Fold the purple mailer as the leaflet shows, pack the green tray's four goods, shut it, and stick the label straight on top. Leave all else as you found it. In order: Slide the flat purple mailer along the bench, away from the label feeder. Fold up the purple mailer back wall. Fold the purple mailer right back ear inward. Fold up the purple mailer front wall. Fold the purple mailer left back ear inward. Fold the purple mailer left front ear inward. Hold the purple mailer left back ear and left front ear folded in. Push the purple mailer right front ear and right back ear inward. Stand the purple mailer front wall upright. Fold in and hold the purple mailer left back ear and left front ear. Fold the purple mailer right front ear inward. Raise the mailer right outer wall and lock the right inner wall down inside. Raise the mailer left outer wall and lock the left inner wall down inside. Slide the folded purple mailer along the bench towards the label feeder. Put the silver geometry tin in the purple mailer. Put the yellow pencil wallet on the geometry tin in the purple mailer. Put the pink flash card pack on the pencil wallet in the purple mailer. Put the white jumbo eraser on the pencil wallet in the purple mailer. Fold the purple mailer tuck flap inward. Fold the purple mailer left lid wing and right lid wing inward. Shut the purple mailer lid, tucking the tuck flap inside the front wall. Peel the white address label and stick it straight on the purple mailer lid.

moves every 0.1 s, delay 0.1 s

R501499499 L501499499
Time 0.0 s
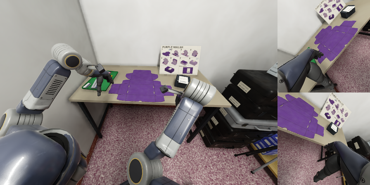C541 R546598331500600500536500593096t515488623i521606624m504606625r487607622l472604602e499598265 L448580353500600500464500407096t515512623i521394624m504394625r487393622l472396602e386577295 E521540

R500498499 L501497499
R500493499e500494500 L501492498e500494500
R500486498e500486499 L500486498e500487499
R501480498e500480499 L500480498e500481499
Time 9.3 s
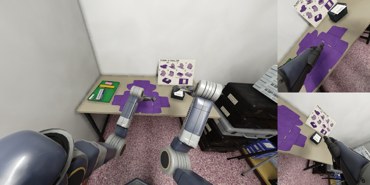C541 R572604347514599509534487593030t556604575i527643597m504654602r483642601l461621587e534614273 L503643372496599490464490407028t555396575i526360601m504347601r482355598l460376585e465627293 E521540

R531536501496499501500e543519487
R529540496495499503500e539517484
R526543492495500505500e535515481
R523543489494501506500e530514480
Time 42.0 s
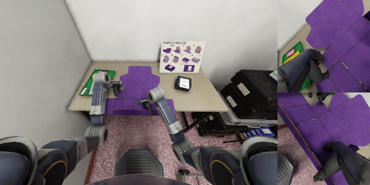C552 R511656331512595470468532589096t516488623i521606624m504604625r487606622l473601604e549631263 L450648366505597476485477404037t515478624i521426625m504426625r488425622l472423610e442622283 E500552

Rt499501500 L488508531491487500500i500499500
Rm500510500 L501517517494492500500
Rt499502500 L517528500498497500500
Rm500511499 L519522488501498495500
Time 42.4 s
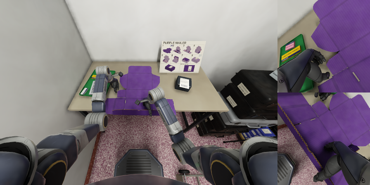C552 R511656331512595470468532589096t516489623i521606624m504603626r487606622l472601604e549631262 L450655373509594467498467406040t515480625i521426625m504425626r488425622l472423610e443617290 E500552

Rt499502501m500512499 L508504484504496489500
Rt499502501m500512499 L499492483506495485500
Rm500512499 L497491482505496484500
Rt500504500 L499492480505497487500i500502500
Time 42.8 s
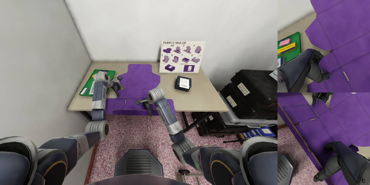C552 R511656331512595470468532589096t515489623i521606624m504605626r487606622l472601604e549631263 L452654367529592475498475403041t515480625i521424625m504425626r488425622l472423610e442623281 E500552

Rm500513498 L502491477506498492500
L507490474507499498500i500503500
Rt499502501 L512490473508501503500
Rm501514498 L520493479509505506500i500504500
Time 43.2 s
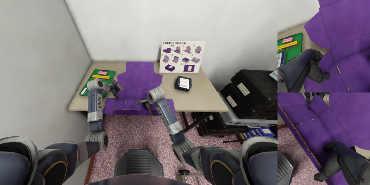C552 R511656331512595470468532589096t516491623i521606624m504605625r487606622l472602604e549631263 L455649356534593486499486401041t515480625i521424626m504425626r488425622l472423610e443630268 E500552

L528496488510508507500
Rm501514498 L530502499511509506500i500503500
Rt499502500 L530509508510509506500
Rm501514498 L526515513510508505500
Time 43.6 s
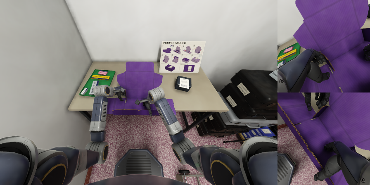C552 R511656331512595470468532589096t515491623i521606624m504605625r487606622l472602604e549631263 L466650355523597498487501401039t515480625i521428625m504425626r488425622l472423610e444632261 E500552

L522519515510507504500
Rt500501500m501515498 L513516511507505503500i500499500
L505507505i500498500
hold
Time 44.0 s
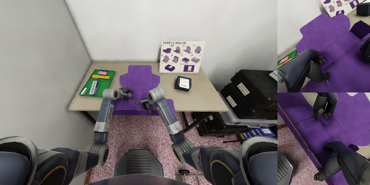C552 R511656331512595470468532589096t516492623i521606624m504605625r487606622l472602604e549631263 L473655360519598506479510403039t515480625i521428625m504425626r488425622l472423610e444632259 E500552

Li501497500
Rm500516497 Li501497500
hold
L500501501i500497500
L500502502
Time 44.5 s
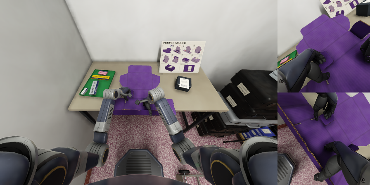C552 R511656331512595470468532589096t516491623i521606624m504605625r487606622l472602603e549631263 L473655360519598506479510403040t515480625i522426625m504425626r488425622l472423610e444632259 E500552

hold
Rm501516497
Rm501517497
hold
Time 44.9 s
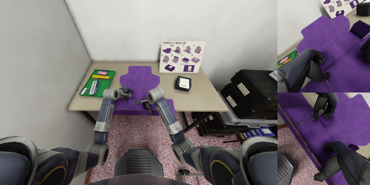C552 R511656331512595470468532589096t516491623i521606624m504606625r487606622l472602603e549631263 L473656360519598506479510403040t515480625i521425625m504425626r488425622l472423610e444632260 E500552

L499500501t500503500i499496501m500498500r500498500l500498500
R499512496493504499500t499501500 L489492500496497499500t500505500i499493501m500495500r500495500l500495500
R496512496493509499500 L477481499491493498500i499493500
R497512496493508499500m500516497 L473482499492493503500
L475490500497495511500i500499500
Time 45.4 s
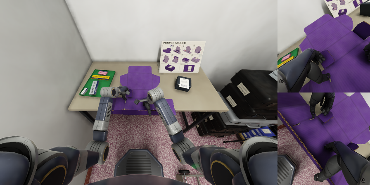C552 R509656331509595469476532592096t515492623i521606624m504609625r487606622l472603603e548631263 L466650360520598500486503401050t515485625i520418626m504421626r488420622l472418610e444631264 E500552

L479493494501498514500i501502500
Rm499513497 L482491485504500513500i501503500
L485489472505503508500
Rt501501501m499512498 L488486462506506502500
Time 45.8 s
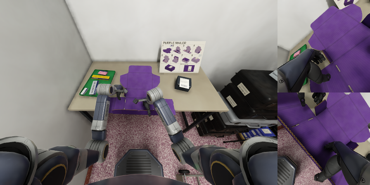C552 R509656331508595469477532592096t514491623i521606624m505609625r487606622l472603603e548631263 L456647355502600503488503401050t515485625i521420625m504420626r488420622l472418610e443632258 E500552

L489485457507507499500
Rm499511498 L490486456507508499500
Rt502502500 L494493455506507499500
Rm499510499 L500503456504507499500
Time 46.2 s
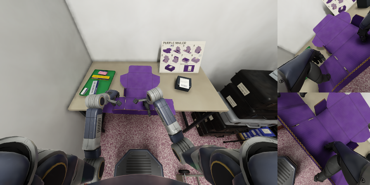C552 R509656331509595469477532592096t514490623i521606624m504609625r487606622l472603603e548631263 L452640336503599514477514404050t515485625i521420625m504420626r488420622l472418610e442634237 E500552

Rm499509499 L507519472502505499500
L513533493501502499500
Rm499508499 L513528511500505499500
Rt502501501m499507500 L508512524500510500500
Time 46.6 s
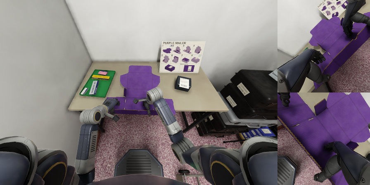C552 R509656331509595469477532592096t515491622i521606624m504609625r487606622l472603603e548631264 L456650327505598517471517406050t515485625i521421625m504420626r488420622l472418610e441632225 E500552

L509502528500513500500
Rm498506500 L513500524499514500500
L519500518500515500500
R501513495t501502500 L524500514500514500500
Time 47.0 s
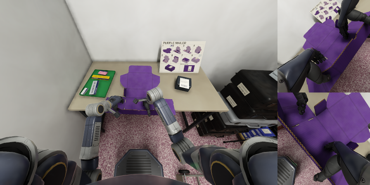C552 R509656331508595469477532592096t516490623i521606624m504608625r487606622l472603603e549631263 L461651337508599515453517413053t515488625i521421625m504420626r488420622l472418610e442634239 E500552

Rm499506499 L528500509500510500500t501497500
L529500504500506500500
Rm499506500 L528500497500503499500t502496500
L526500491
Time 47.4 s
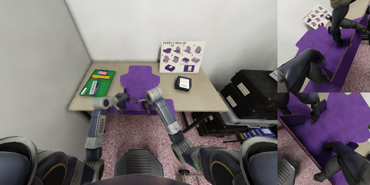C552 R509656331508595469477532592096t516491623i521606624m503608625r487606622l472603603e548631263 L472651340510599514442517420052t514488625i521421625m504420626r488420622l472418610e442634243 E500552

L518500491t503496500
Rt500501500m500506500 L508501495
hold
Rt499501501m500505501
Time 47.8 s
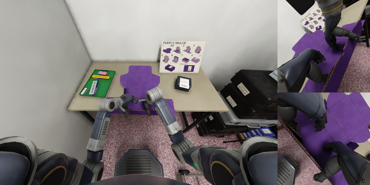C552 R509656331508595469477532592096t517491622i521606624m504608625r487606622l472603603e548631263 L478651337511598514442517421048t515483624i521421625m504420626r488420622l472418610e441634242 E500552

Rm500504501 Lt501501500
hold
Lt501502500
hold
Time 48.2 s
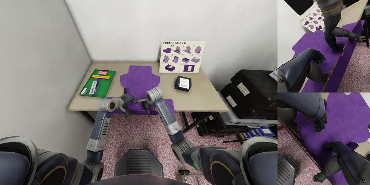C552 R509656331508595469477532592096t516488622i521606624m504608625r487606622l472603603e548631263 L478651337511598514442517421048t516483624i521421625m504420626r488420622l472418610e441634242 E500552

Rt499504501m500504501 Lt500503500
Rm500503501 L498499501t500504500i500499500m500499500r500498500l500499500
L488493510497495503500t500507500i500496500m500496500r500496500l500496500
L475484522492489505500i500498500m500498500r500499500l500499500
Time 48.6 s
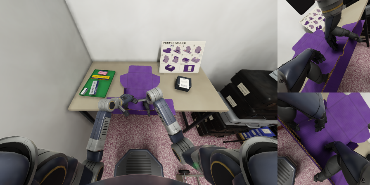C552 R509656331508595469477532592096t515490623i521606624m504608625r487606622l472603603e548631263 L476649339509599512444515419053t516487624i521419625m504419626r488418622l472416610e442634244 E500552

L474477527489487506500t500509499i500495500m500495500r500495500l501495500
Rm500502500 L479474525488486506500t499503500i500498500m500498500r500498500l501498500
Rt500502500 L484476522488486504500t499504500i500495500m500495500r500495500l501496499
L488479520488487500500t499501501l500498499
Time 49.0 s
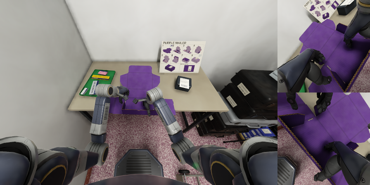C552 R509656331508595469477532592096t515491623i521606624m504607625r487606622l472603603e548631263 L466639349501600496461496408064t515494624i521415626m504415626r488414622l473414610e445630265 E500552

L492486517489489494500t500501500i500497500m500497500r500497500
Rt500502501 L495493515490490489500
Rm500503501 L498498513491491486500r500499500l499496499
L499500512492492485500t500501500i500499500m500499500l499495499
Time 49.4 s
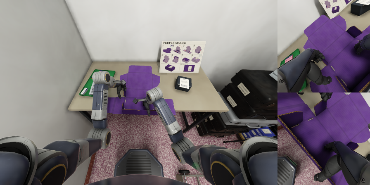C552 R509656331509595469477532592096t515490623i521606624m504607625r487606622l472603603e548631263 L464635355517597481475485404067t515495624i521412626m504412626r488411622l473413610e446625277 E500552

Rt501503501 L499501512492492485500
Rm500502502 L499500512492492485500
Rt501502500 L499501512492492485500
L499502511492491485500
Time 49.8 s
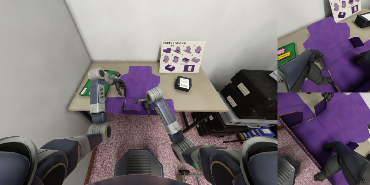C552 R509656331508595469477532592096t515491623i521606624m504607625r487606622l472603603e548631263 L465635360541587473482478404069t515495624i521411626m504412626r488411622l473410609e446622282 E500552

L499502511492491485500
Rt500502501 L499502511492491485500r500499500
L500502512492492485500m500499500
L500502511492492485500
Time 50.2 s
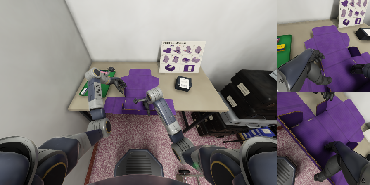C552 R509656331508595469477532592096t516490623i521606624m504607626r487606622l472603603e548631263 L465635365563571469488470405069t515496624i521411626m504412626r488411622l473410609e445620286 E500552

L500502511492492485500m500498499
L500502511491491485500
Rt500502500 L500501511491491485500
Rm500502500 L500501510492492486500m500500501
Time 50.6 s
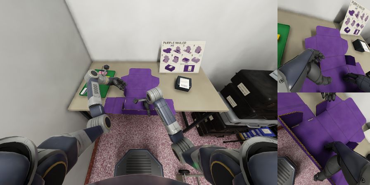C552 R509656331508595469477532592096t516491623i521606624m504607626r487606622l472603603e548631263 L466635369581550471492460409070t515496624i521411626m504410625r488410622l473410609e445618289 E500552

L500502506495494491500
hold
L500500500
hold
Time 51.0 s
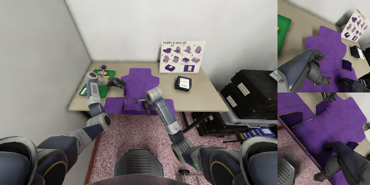C552 R509656331509595469477532592096t516491623i521606624m504607625r487606622l472603603e548631263 L466635371587542473493456410070t515496624i521411626m504410626r488410622l473410609e445617290 E500552

hold
hold
L501500499
hold
Rm500501502
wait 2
L502506502500501500500
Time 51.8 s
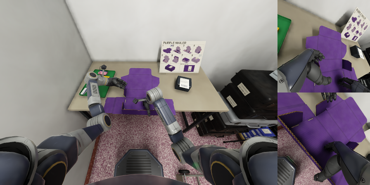C552 R509656331509595469477532592096t515491623i521606624m504606625r487606622l472603603e548631263 L466635371586542473493456410070t515496624i521411626m504410626r488410622l473410609e445617289 E500552

L504512504
L508510502
L513505498
L515504496
